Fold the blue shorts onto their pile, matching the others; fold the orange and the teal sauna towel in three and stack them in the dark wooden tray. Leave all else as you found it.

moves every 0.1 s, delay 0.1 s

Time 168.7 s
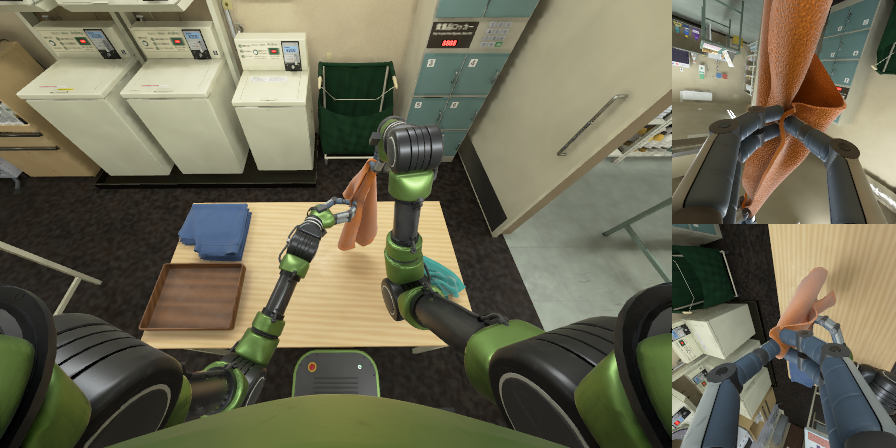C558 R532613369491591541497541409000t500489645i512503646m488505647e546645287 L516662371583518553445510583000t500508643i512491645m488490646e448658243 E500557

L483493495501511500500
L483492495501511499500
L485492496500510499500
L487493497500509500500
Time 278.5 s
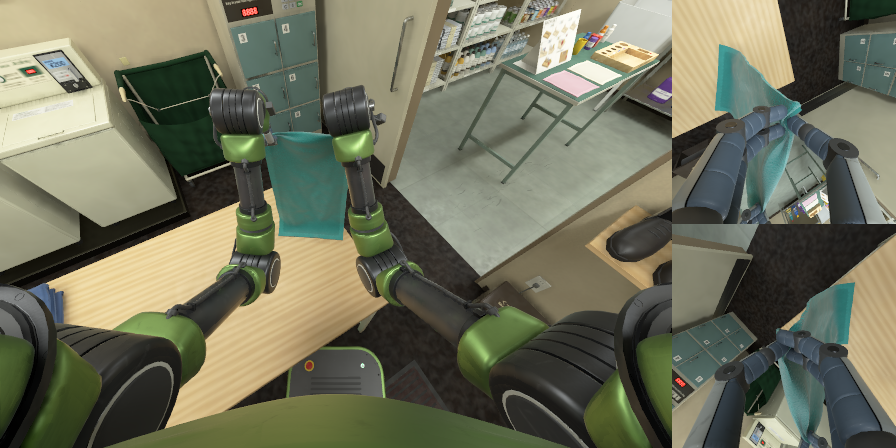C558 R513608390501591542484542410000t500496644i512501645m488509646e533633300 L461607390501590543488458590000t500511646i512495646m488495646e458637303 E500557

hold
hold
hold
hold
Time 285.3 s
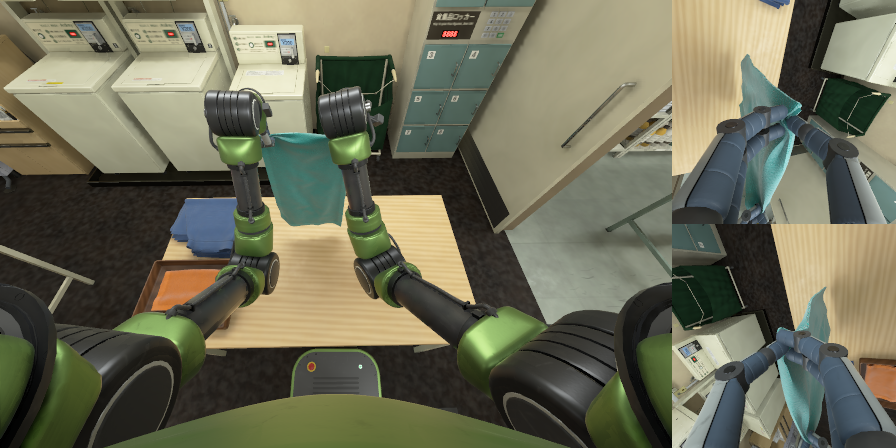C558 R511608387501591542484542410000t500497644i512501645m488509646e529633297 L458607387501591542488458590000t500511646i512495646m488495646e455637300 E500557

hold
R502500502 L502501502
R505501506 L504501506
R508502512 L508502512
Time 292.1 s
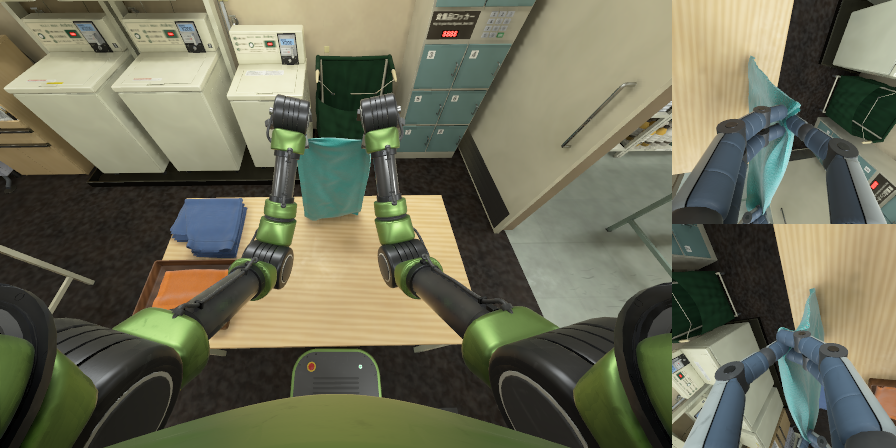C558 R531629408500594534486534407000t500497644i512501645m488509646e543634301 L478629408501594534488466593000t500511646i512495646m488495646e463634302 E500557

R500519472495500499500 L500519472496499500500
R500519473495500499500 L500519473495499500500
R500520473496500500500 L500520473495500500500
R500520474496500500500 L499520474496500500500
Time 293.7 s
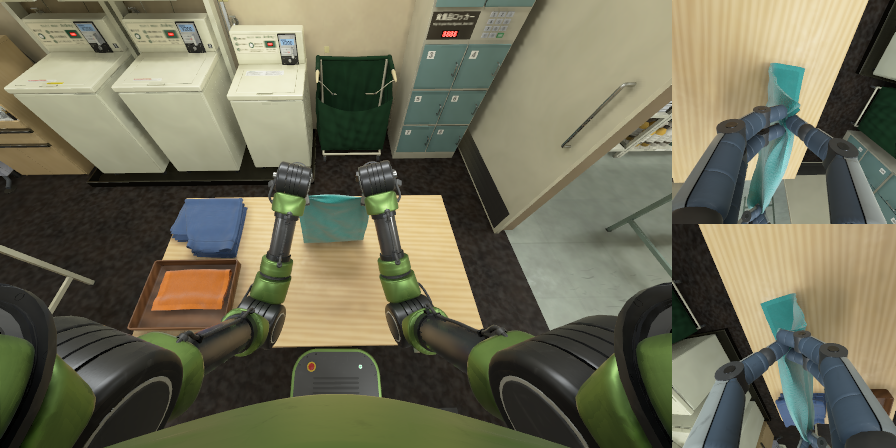C558 R530659374500599517486517402000t500497644i512501645m488509646e548652273 L478659374501599517488483598000t500510646i512495646m488495646e457652273 E500557

R500523475497500500500 L500523476497500500500
R500523476497500500500 L500523476497500500500
R500524476497500500500 L500523476497500500500
R500524476497500500500 L500523476497500500500
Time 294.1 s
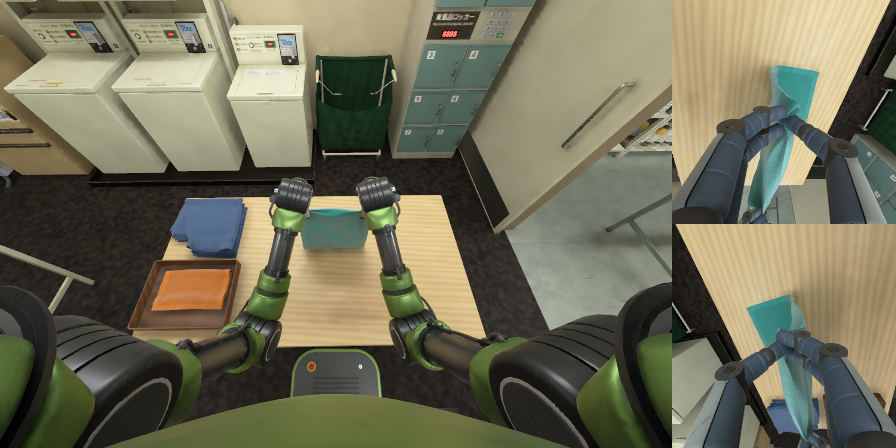C558 R530667366500599513486513402000t500497644i512501645m488509646e550654265 L478667366501599514488487598000t500510646i512495646m488494646e455655265 E500557

R500523476 L500524476497500500500
R500523476498500500500 L500524476497500500500
R500524476497500500500 L500524476
R500524476497500500500 L500523476498500500500
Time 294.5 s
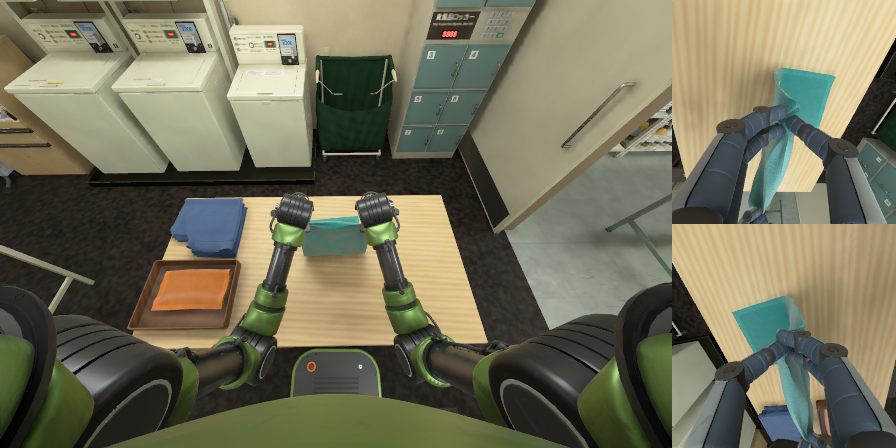C558 R530676358500599510486510402000t500497644i512501645m488509646e552657256 L477676358501600510488490599000t500510646i512495646m488494646e453657257 E500557

R500524476497500500500 L500523476497500500500
R500523476497500500500 L500523476497499500500
R500523476 L500523477497499500500
R500522478498500500500 L500522479
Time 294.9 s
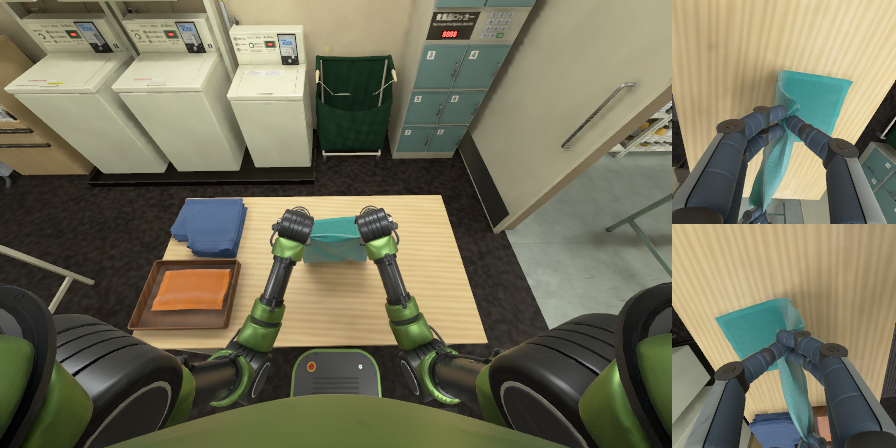C558 R530684350500600507486507401000t500497644i512501645m488509646e554658249 L477684350501600507488493599000t500510646i512495647m488494647e450658249 E500557

R500519481498500500500 L500519481498500500500
R500515485 L500515484
R500511488 L500511488
R500507493499500500500 L500507493499500500500
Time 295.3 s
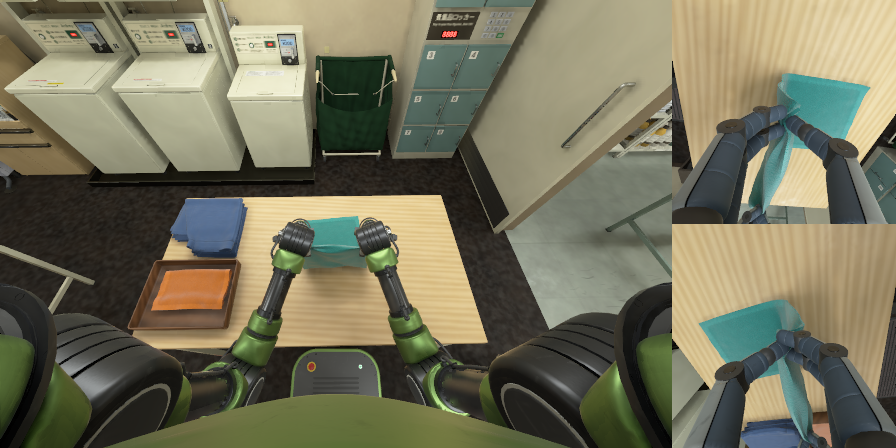C558 R530690344500600504486504401000t500497644i512501645m488509646e557658242 L477690344500600504488496599000t500510646i512495647m488494647e447658243 E500557

hold
hold
R500501498
hold
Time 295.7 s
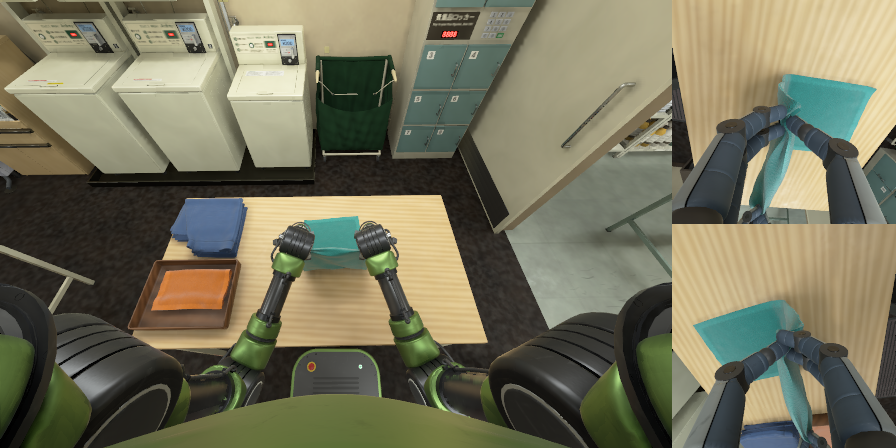C558 R530692342500600503486503401000t500497644i512501645m488509646e557658241 L477692342501600504488497599000t500510646i512495647m488494647e447658242 E500557

hold
hold
hold
L500501498
R500502497 L500503496
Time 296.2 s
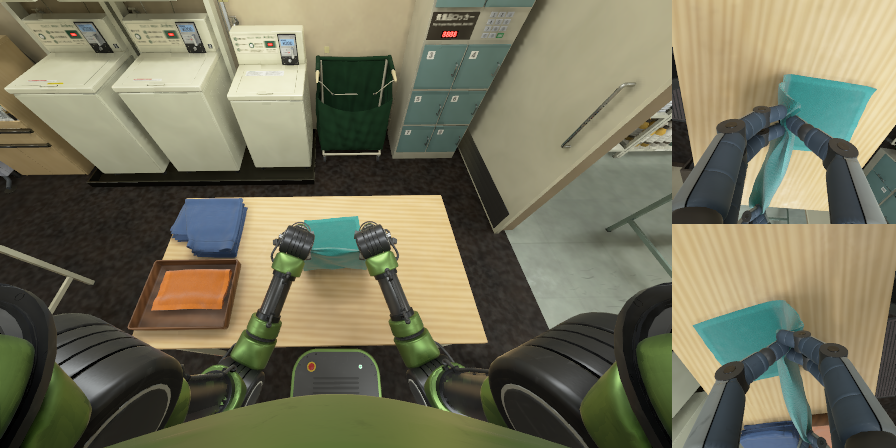C558 R530692342500600503486503401000t500497644i512501645m488509646e557658241 L477692342501600504488497599000t500510646i512495647m488494647e447658242 E500557

R500504495500499500500 L500505494
R501506493 L501508490500499500500
R501508490499499500500 L501511487
R501510488499499500500 L501514484499498500500
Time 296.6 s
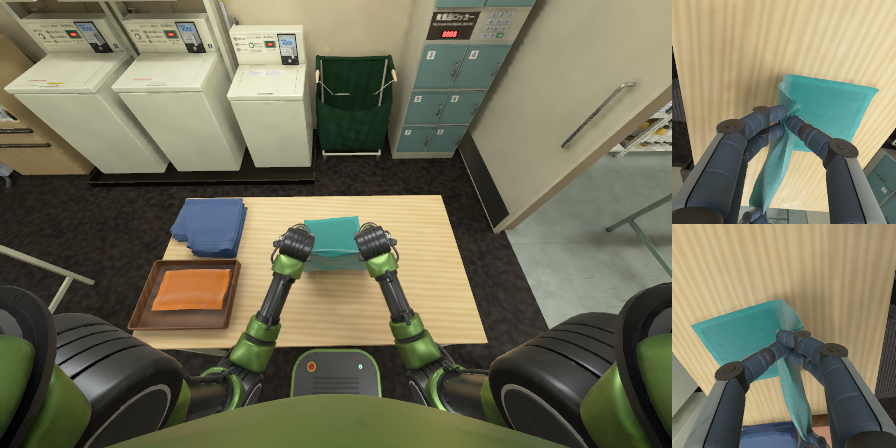C558 R530693341500600503486503401000t500497644i512501645m488509646e557658240 L477693341501600503488497599000t500510646i512495647m488494647e446658240 E500557

R501511487499498500500 L501517482
R501512486 L502518481499498500500
R502513486499498500500 L502519480
R502513486 L502518480499498500500
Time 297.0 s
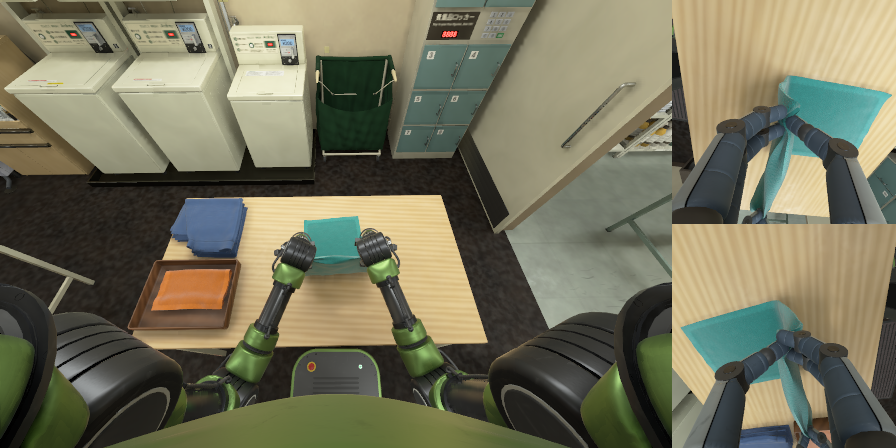C558 R530697337500600502488502401000t500497644i512501645m488509646e559658236 L478698335501600502486498599000t500510646i512495647m488494647e444658236 E500557

R502513486499498500500 L501518481498498500500
R501512487 L501517482
R501510489499499500500 L501515484
R501508491 L501512487499499500500
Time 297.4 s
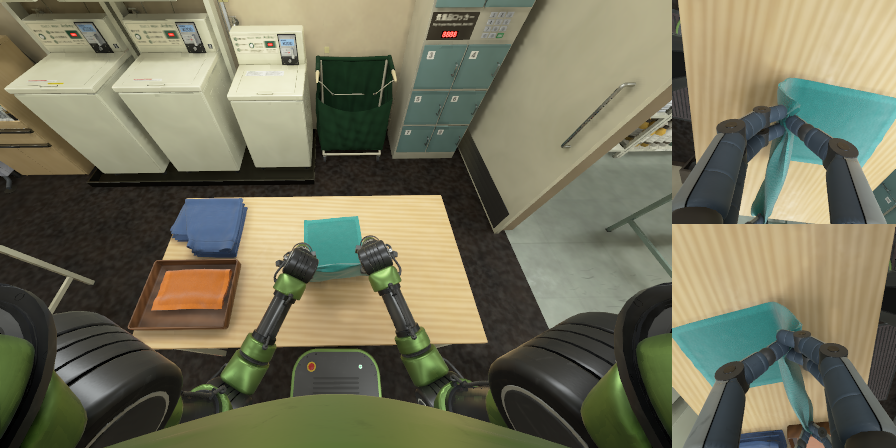C558 R531701333500600501490501400000t500497644i512501645m488509646e561658232 L478704329501600501484499599000t500510646i512495647m488494647e441657231 E500557

R501506492499499500500 L501509490
hold
hold
hold
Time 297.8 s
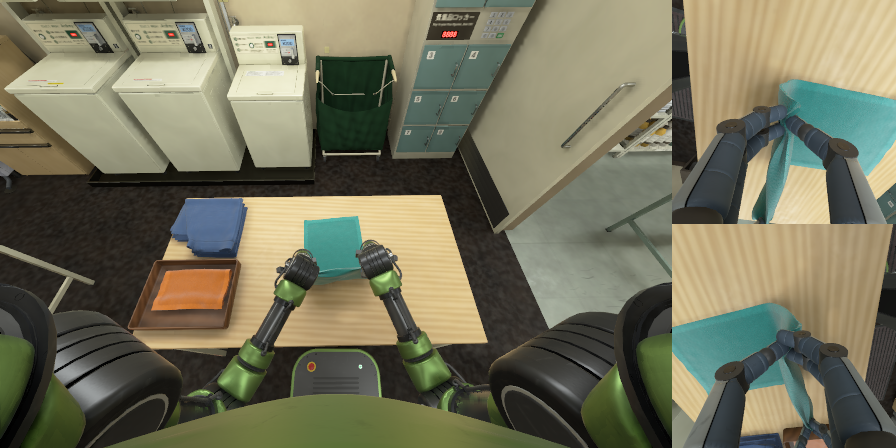C558 R531703331500600500491500400000t500497644i512501645m488509646e561658230 L478708326501600500483500599000t500510646i512495647m488494647e440657229 E500557

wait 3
R500503501 L500503501
R499506504 L500506503
R499510508 L499509507
R499513512 L499512510
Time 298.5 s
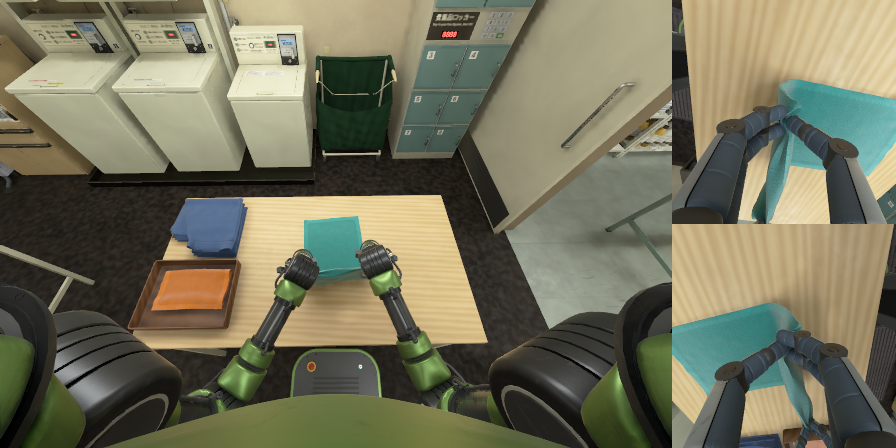C558 R531704331500600500491500400000t500497644i512501645m488509646e561658231 L478708327501600500483500599000t500510646i512495647m488494647e440657230 E500557

R499517515 L499515513
R499519517 L499517515
R499520518 L498518516
R498521519 L498518516
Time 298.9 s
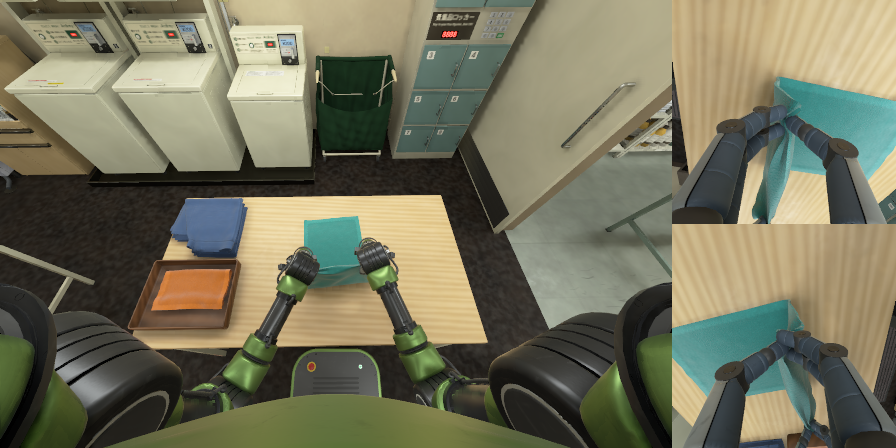C558 R531709336500600499491499400000t500497644i512501645m488509646e559658235 L478713331501600500483500599000t500510646i512495647m488494647e442658233 E500557

R498521519 L499518516
R498521519 L498518516
R499520519 L498518517
R499521518 L498518517
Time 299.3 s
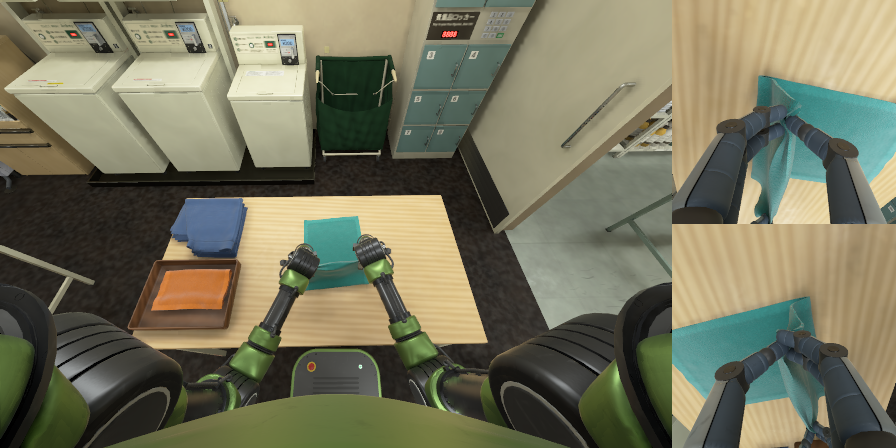C558 R530717344500600499491499400000t500497644i512501645m488509646e557658241 L478719337501600500483500599000t500510646i512495647m488494647e445658238 E500557

R499520519 L499518517
R498521519 L499518516
R498520519 L499518516
R498520519 L498518517
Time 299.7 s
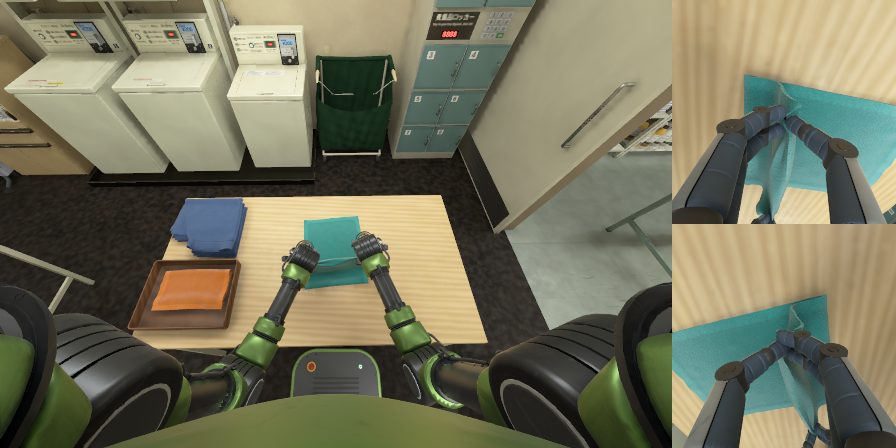C558 R530724351500600499491499400000t500497644i512501645m488509646e555658248 L477726344501600500483501599000t500510646i512495647m488494647e448658244 E500557

R499520519 L498518517
R499520519 L498517517
R499520519 L499517517
R499520519 L499517517
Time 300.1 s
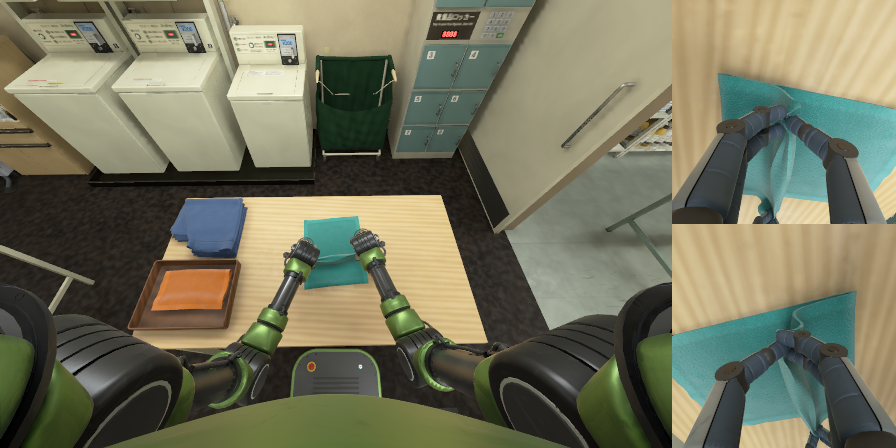C558 R529731358500600499491499400000t500497644i512501645m488509646e552657256 L477732350501600500483501599000t500510646i512495647m488494647e450658250 E500557

R499518517 L499516515
R499516515 L499514513
R499512511 L499510509
R499508508 L499508506
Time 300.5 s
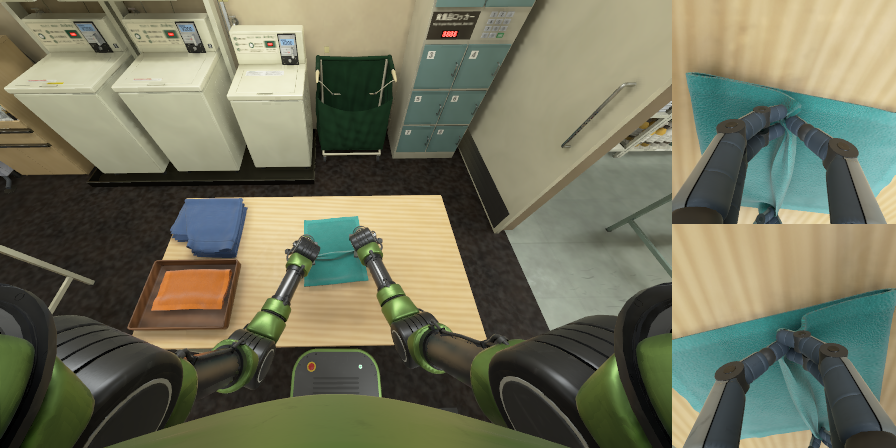C558 R529738364500600499491499400000t500497644i512501645m488509646e550654265 L477738356501600500483500599000t500510646i512495647m488494647e452657257 E500557

R500504503
hold
hold
hold
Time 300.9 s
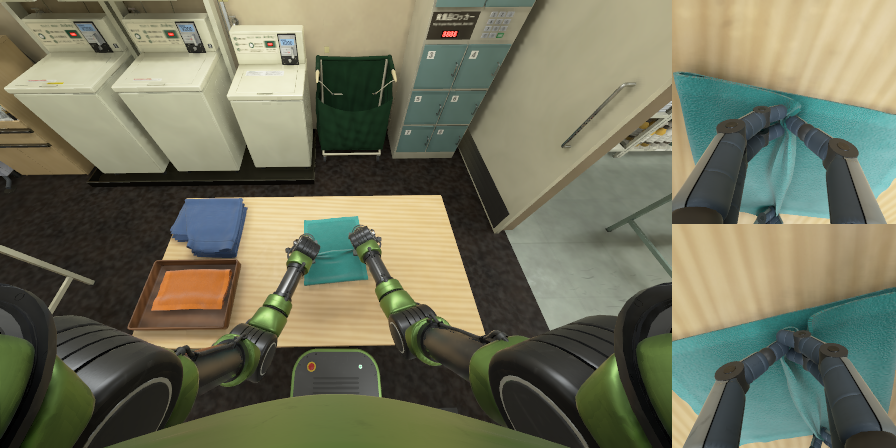C558 R529740367500600500491500400000t500497643i512501645m488509646e549653268 L476740358501600500483500599000t500510646i512495647m488494647e453656259 E500557

R500501500t500514492i500492495m500488494 L499500500t500480490i500513493m500514493
R500501502t500497499i500508500m500502499 L499500502t500497496i500497498m500498498
R500500503t500478502i500523502m500518501 L499500503t500517500i500479500m500479500
R500500503t500472502i500528502m500521501 L500500504t500522500i500474500
R500499504t500471502i500524502m500524501 L500499504t500526501i500476500m500476500
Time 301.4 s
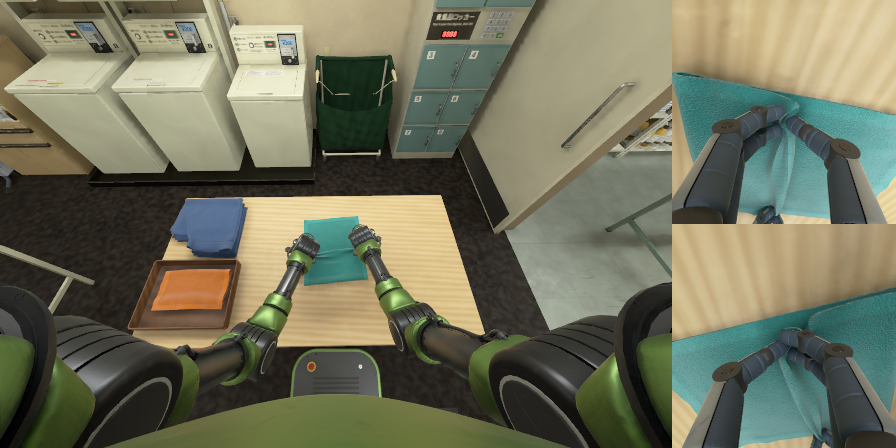C558 R529740368500600500491500400000t500492643i512507645m488513646e549653269 L476740359501600500483500599005t500512644i512490646m488490646e453656260 E500557

R500498504t500484500i500519500m500513500 L500498504t500514500i500486500m500485500
R500498504t500494500i500514499m500506500 L499499504t500505500i500494500m500492500
R499499504t500499500i500507500 L499499504i500499500
R499499504m500499500 L500500504
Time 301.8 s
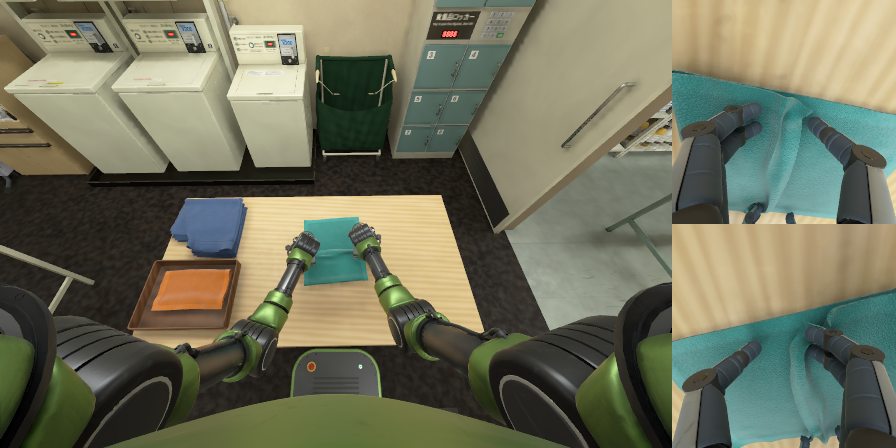C558 R529740370500600500491500400051t500466645i512533646m488534647e549652271 L476739361501600500483500599051t500535645i512467646m488467646e454656262 E500557

R499499504 L500499504
R500499504 L500499504
R500499504i500499500 L499499505
R500499505i500498500m500498500 L499500508
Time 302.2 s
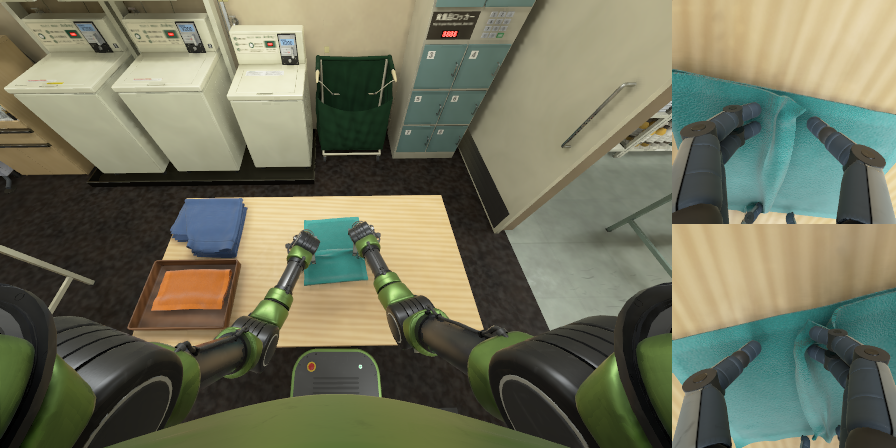C558 R528739372500600500491500400052t500466645i512536647m488534647e548651273 L476739363501600500483500599050t500534645i512467646m488467647e454655264 E500557

R501499507 L498500511
R502499509i500498500 L498500513
R502498510 L498499514
R502498510 L498498515
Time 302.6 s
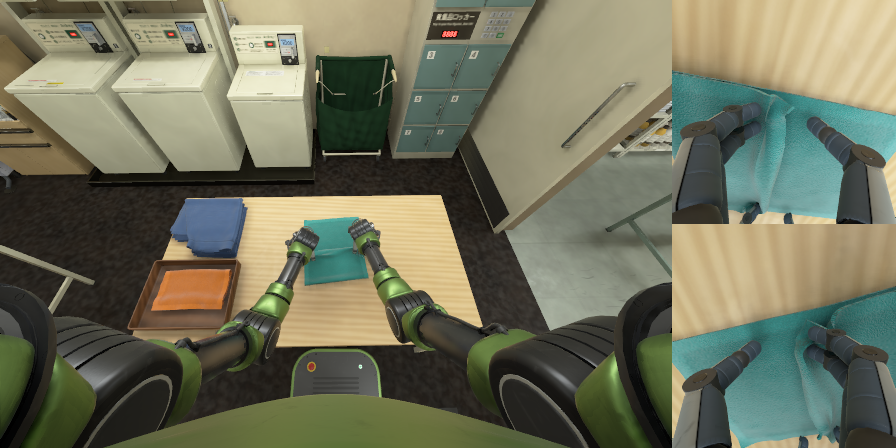C558 R529739375500600500491500400051t500466645i512534647m488533647e548650276 L475739367501600500483500599050t500534645i512467646m488467647e455654268 E500557

R502496510 L498496515
R501492509 L498493512
R500489507 L499490509
L499492504
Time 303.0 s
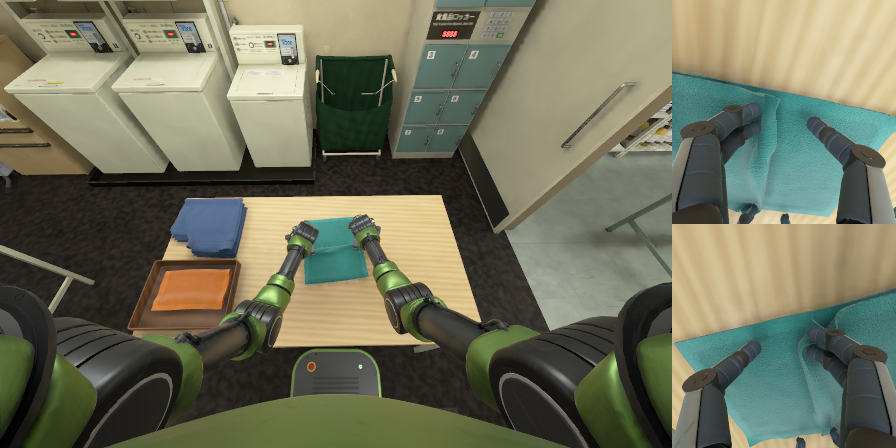C558 R529738379500600500491499400050t500466645i512533647m488533647e547648280 L475738372501600500483500599050t500534645i512467646m488467647e456652273 E500557

R500495500m500500499 L499495501
Rm500501500
Rm500501500
hold
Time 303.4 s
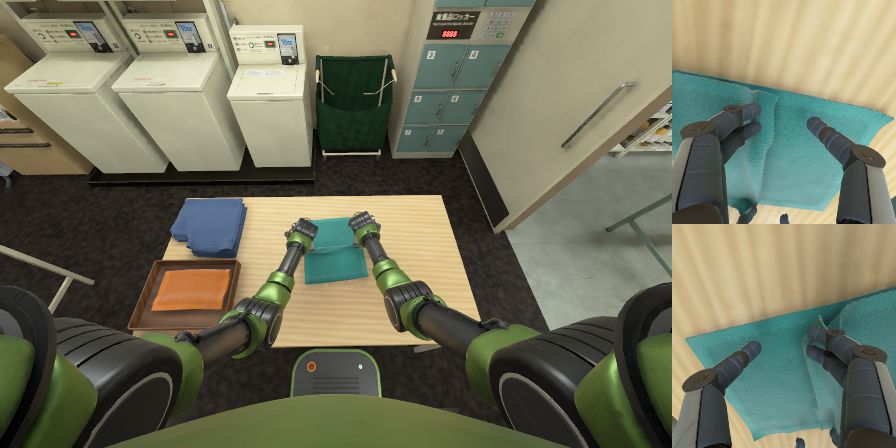C558 R529736380500600500491500400050t500466645i512533647m488533647e547648281 L475736374501600500483500599050t500534645i512467646m488467647e456652274 E500557

R501499498
hold
R502498498 L500498499
R503497499 L500496500
R505494501 L500493501
R507492502 L500490502
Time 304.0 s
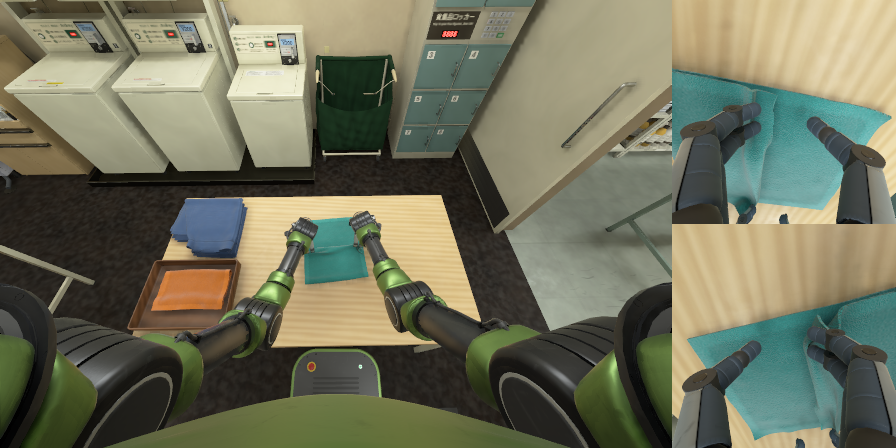C558 R530736380500600500491500400050t500466645i512533647m488533647e547648281 L475735374501600500483500599050t500534645i512467646m488467647e456652274 E500557

R507488503 L500486504
R506485503 L499483505
R505482504 L499482506
R504481504 L499482505
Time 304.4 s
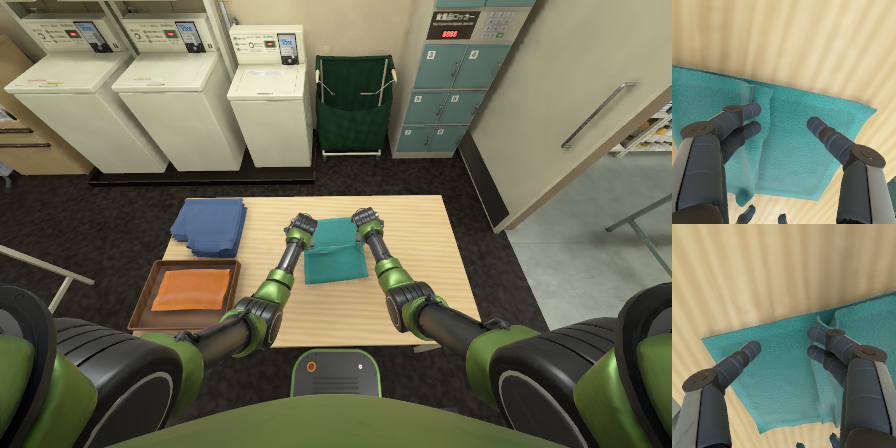C558 R532731382500600500491500400050t500466645i512533647m488533647e548648281 L475730376501600500483500599050t500534645i512467646m488467647e456652274 E500557

R503481504 L500482505
R501482503 L500484505
R501485502 L500487504
R500488501 L499491502
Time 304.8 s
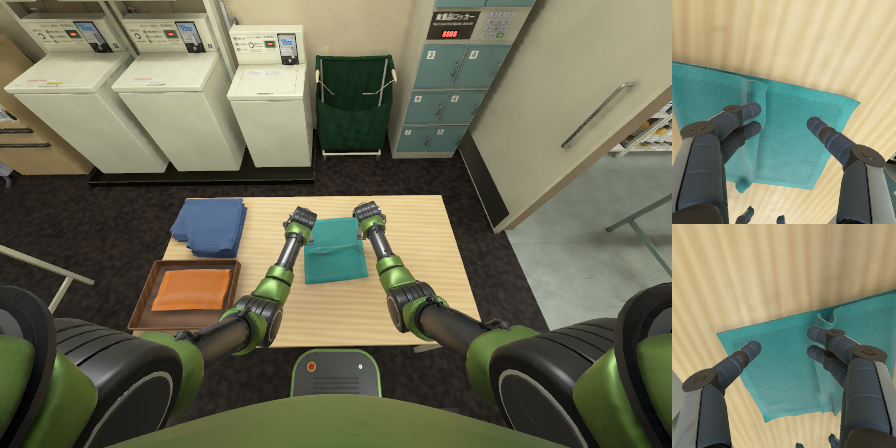C558 R533725384500600500491500400050t500466645i512533647m488533647e549648281 L475724379501600500483500599050t500534645i512467646m488467647e456651275 E500557

R500492500 L499494500
hold
L500499499
hold
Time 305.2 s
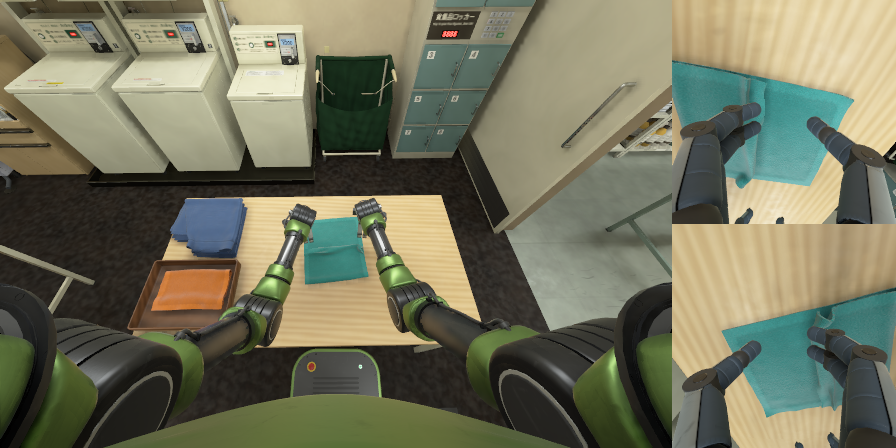C558 R533722385500600500491500400050t500466645i512533647m488533647e549648281 L474722379501600500483500599050t500534645i512467646m488467647e456651276 E500557

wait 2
R503500496
R506502494501501501500
R509504492502501502500
R511506490502502503500
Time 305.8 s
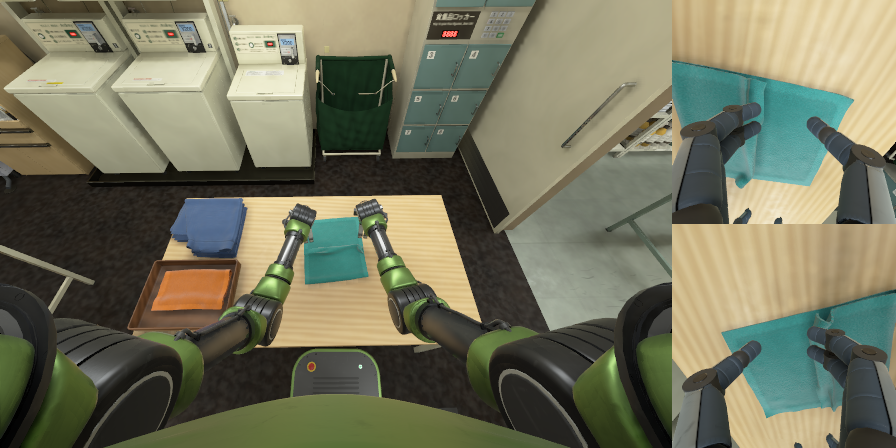C558 R534723384499600500491500400050t500466645i512533647m488533647e549649280 L474722379501600500483500599050t500534645i512467646m488467647e456651276 E500557

R514508488502502504500
R515510487502502505500
R515513486502502505500
R513514486502502505500
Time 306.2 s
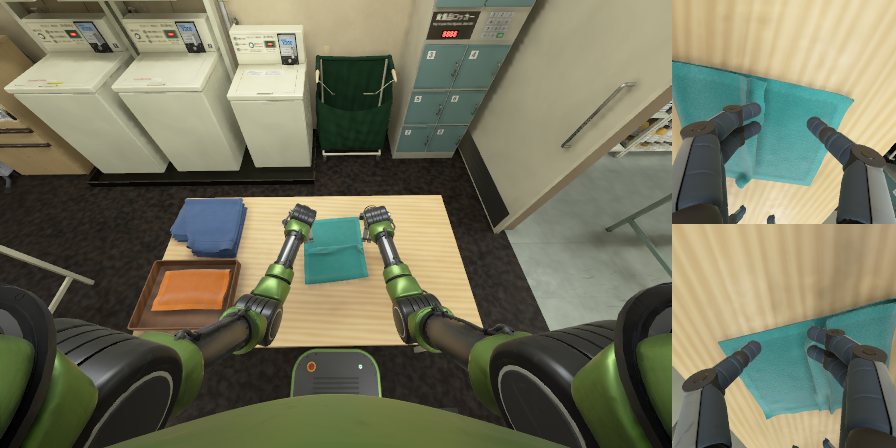C558 R538726380494600503488502401050t500466645i512533647m488533647e552651275 L474722379501600500483500599050t500534645i512467646m488467647e456651276 E500557

R512515487502503505500
R510515487502503505500
R508517488502503506500
R506519488503504507500
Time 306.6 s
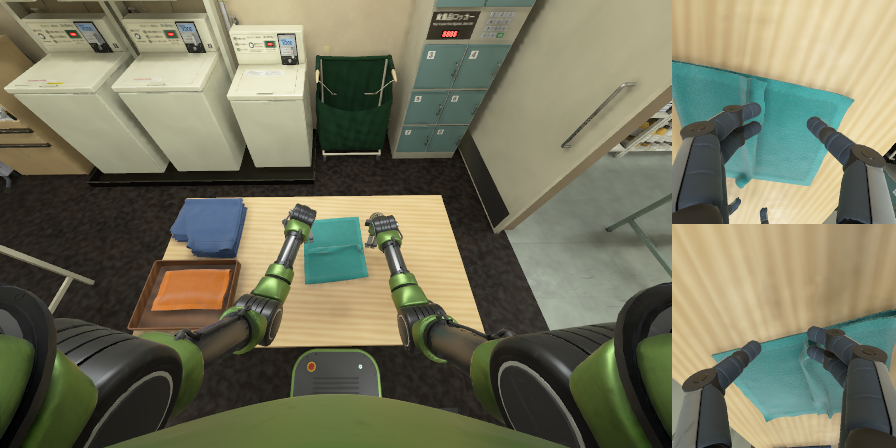C558 R542731376488599506485504401050t500466645i512533647m488533647e554653269 L474722379501600500483500599050t500534645i512467646m488467647e456651276 E500557

R505520489502504507500
R503519492502504506500
R497516495
R492513497
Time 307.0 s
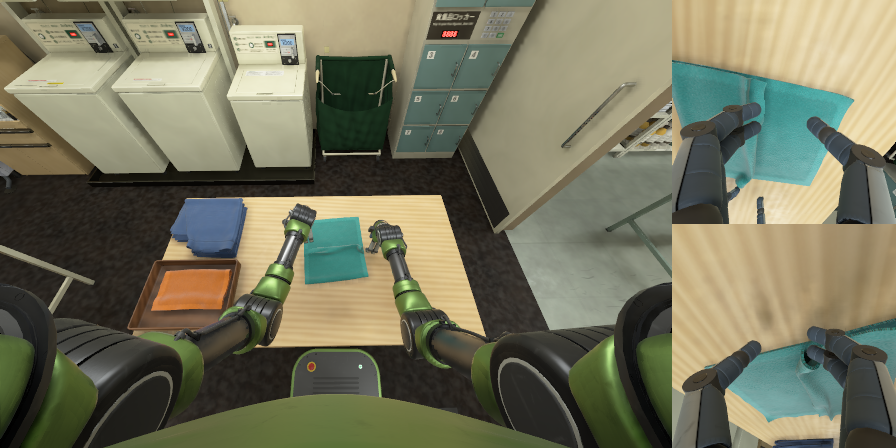C558 R543738373481598509480505402050t500466645i512533647m488533647e556654267 L474722379501600500483500599050t500534645i512467646m488467647e456651276 E500557

R490508499
R491504500
R494501500
hold
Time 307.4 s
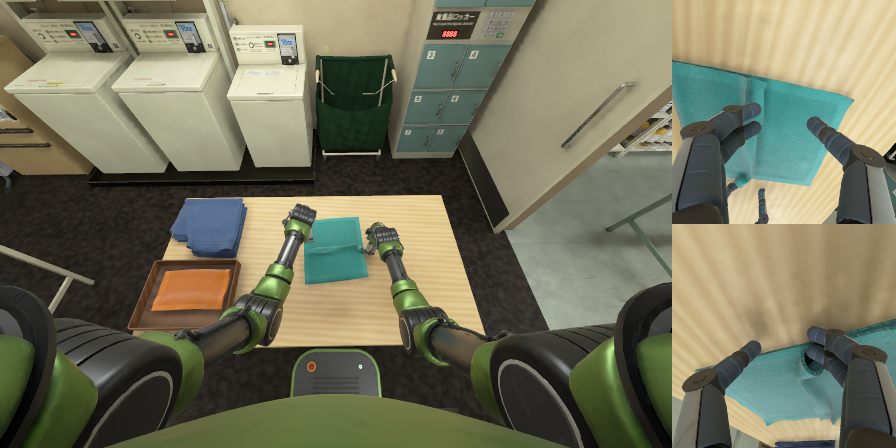C558 R540741373480598509480505402050t500466645i512533647m488533647e555654268 L474722379501600500483500599050t500534645i512467646m488467647e456651276 E500557

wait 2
R497500499
R495500500
R494500503
R495500506
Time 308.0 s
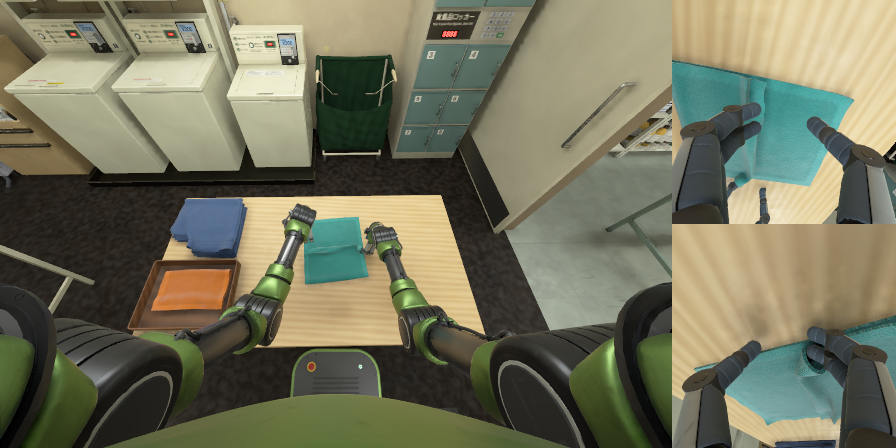C558 R539740374480598509479505402050t500466645i512533647m488533647e554653269 L474722379501600500483500599050t500534645i512467646m488467647e456651276 E500557

R497500511
R498499515
R499499517
R500499516
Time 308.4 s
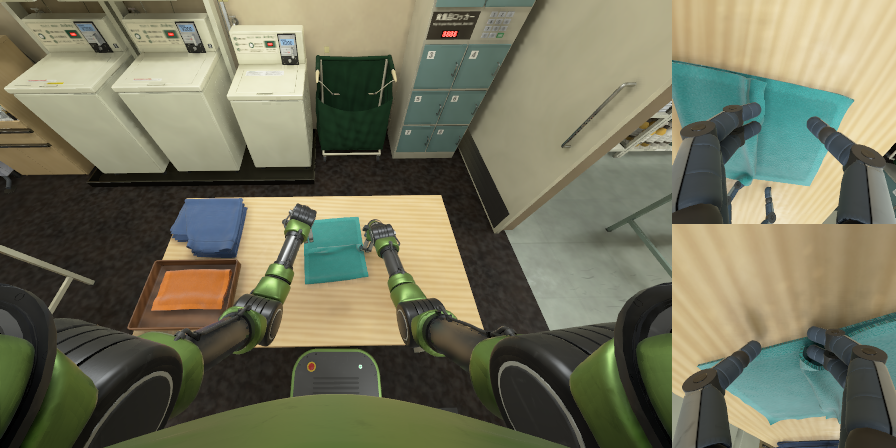C558 R538741378480598509480505402050t500466645i512533647m488533647e554652273 L474722379501600500483500599050t500534645i512467646m488467647e456651276 E500557

R501498516
R501497516
R502496516
R503495514
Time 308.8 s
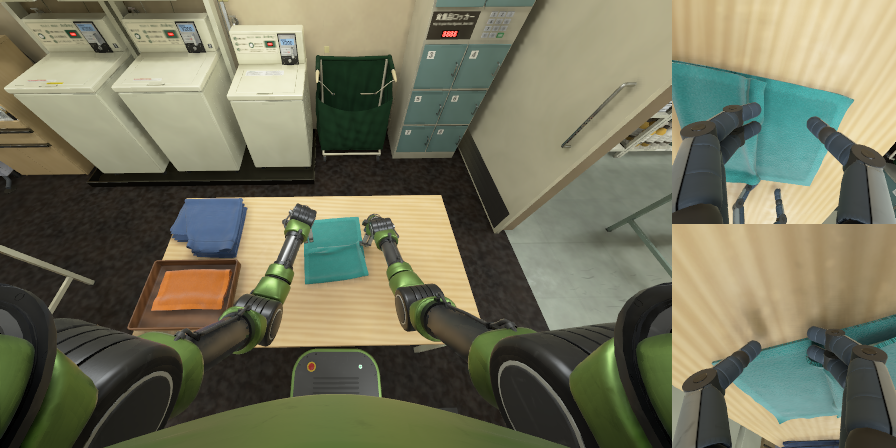C558 R538740385480598509480505402050t500466645i512533647m488533647e553648281 L474722379501600500483500599050t500534645i512467646m488467647e456651276 E500557

R504491512
R503488508500500499500
R502485504500499498500
R500483501499498496500
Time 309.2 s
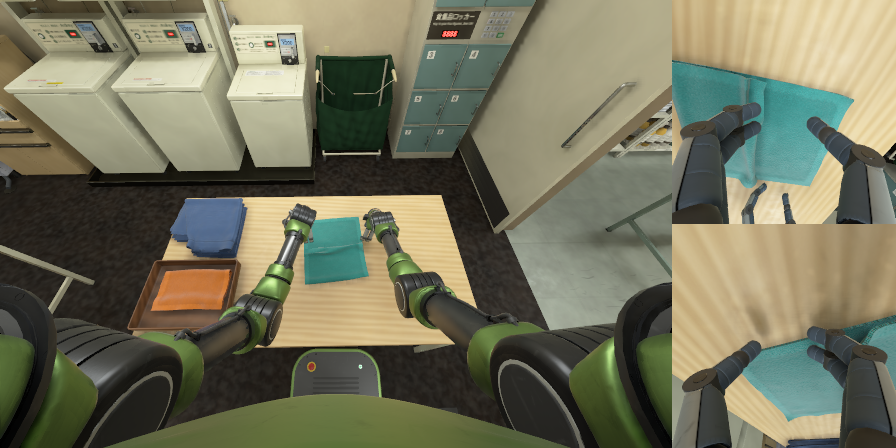C558 R539738390480598509480505402050t500466645i512533647m488533647e553645287 L474722379501600500483500599050t500534645i512467646m488467647e456651276 E500557

R498483498499497495500
R497482497499497495500
R496482497499498495500
R496483497499498495500
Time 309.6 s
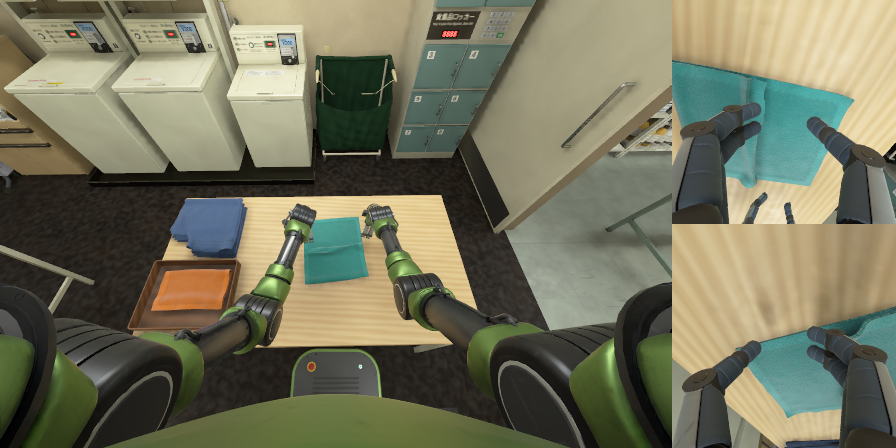C558 R539733391485599507483505402050t500466645i512533647m488533647e553646286 L474722379501600500483500599050t500534645i512467646m488467647e456651276 E500557

R496486498
R497490498500499498500
R498494498500499499500
hold
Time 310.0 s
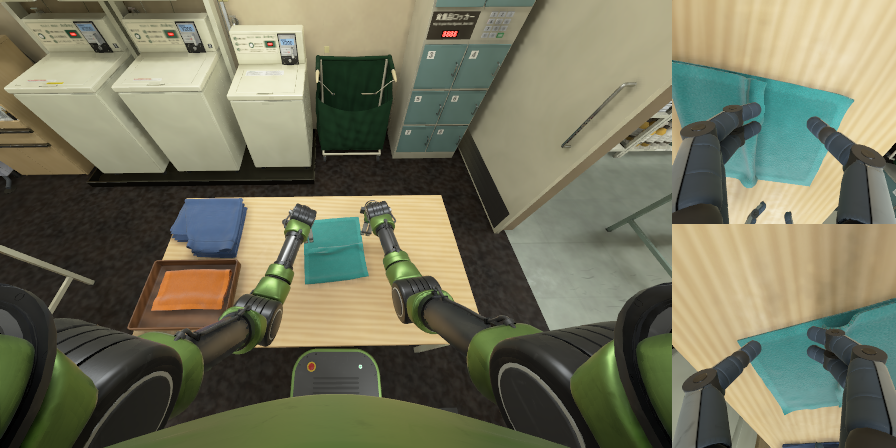C558 R538728391489599506485504401050t500466645i512533647m488533647e552647284 L474722379501600500483500599050t500534645i512467646m488467647e456651276 E500557

hold
hold
R500499498 L500499498
hold
Re498495517 Le503499514
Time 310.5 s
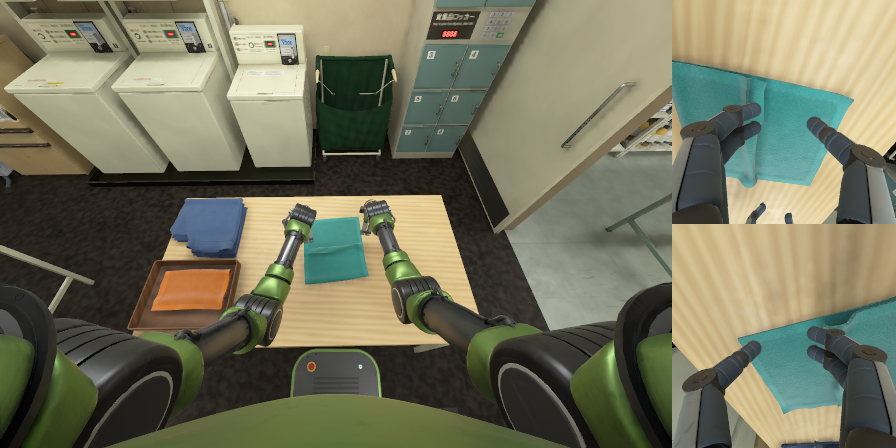C558 R537727391490599506485504401050t500466645i512533647m488533647e551647284 L474722379501600500483500599050t500534645i512467646m488467647e456651276 E500557

R500499498e498500515 Le503503514
Re498505514 Le502507514
Re499507513 L500499499e502509513
Re499510513 Le502512513
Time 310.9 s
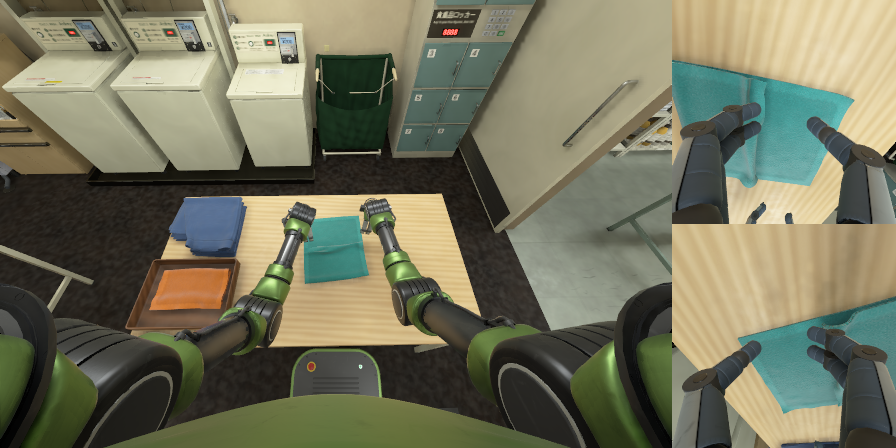C558 R537724391490599506485504401050t500466645i512533647m488533647e552646283 L474719379501600500483500599050t500534645i512467646m488467647e456651275 E500557

Re499513513 Le502514513
Re499515512 Le502516513
Re499517512 Le502518513
R500499499e499518513 Le503519514
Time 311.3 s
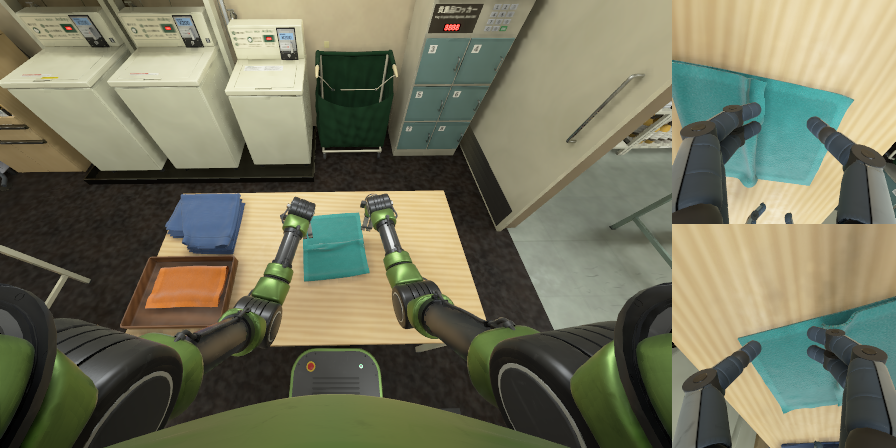C558 R537717391490599506485505401050t500466645i512533647m488533647e552647282 L474712379501600500483500598050t500534645i512467646m488467647e456651275 E500557

R500499499e499518513 Le503520514
Re498518514 Le503519514
Re498518514 Le503519515
Re498518514 Le503519515
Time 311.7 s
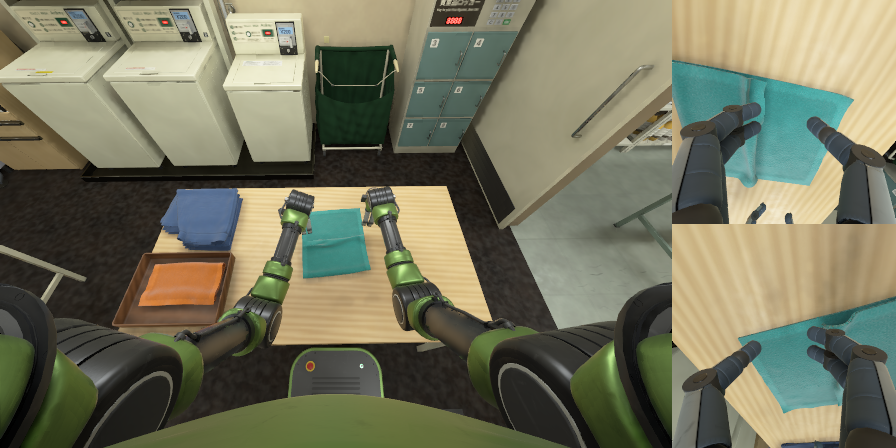C558 R538708391490599506485504401050t500466645i512533647m488533647e552647281 L474703380501600500483500599050t500534645i512467646m488467647e456651275 E500557

Re498518514 Le503519515
Re498518515 Le503519515
Re498518515 Le503519516
Re498518515 Le503519516
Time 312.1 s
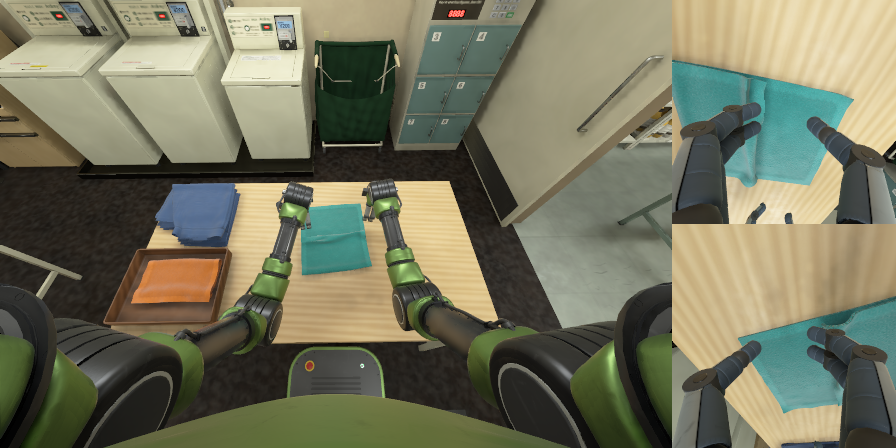C558 R538699391490599506485504401050t500466645i512533647m488533647e552647281 L474694380501600500483500599050t500534645i512467646m488467647e456650276 E500557

Re498517516 Le503518516
R500501499e498514515 Le503515516
Re498510515 L500501499e503512515
Re498507514 Le503508514
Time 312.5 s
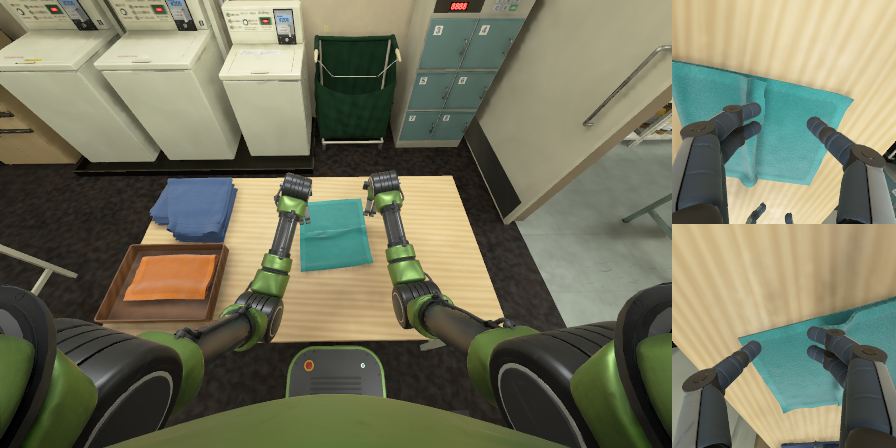C558 R538691391490599506485505401050t500466645i512533647m488533647e552647282 L474685380501600500483500598050t500534645i512467646m488467647e456650278 E500557

Re498504514 Le502505513
hold
R500501498
hold
